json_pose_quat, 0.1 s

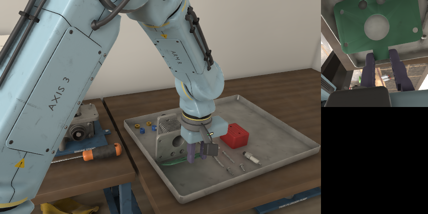R 288 -430 71, -2 0 -100, 8 -100 0, 23. Base. Camera -201 -146 507, 81 -33 -48, -36 -93 3
{"arm": {"position": [0.288, -0.430, 0.071], "rotation": [0.001, 0.999, 0.040, -0.009], "gripper": 0.023}, "base": [0.000, 0.000, 0.000]}

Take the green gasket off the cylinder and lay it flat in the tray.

{"arm": {"position": [0.272, -0.432, 0.057], "rotation": [0.002, 0.999, 0.040, -0.035], "gripper": 0.018}}
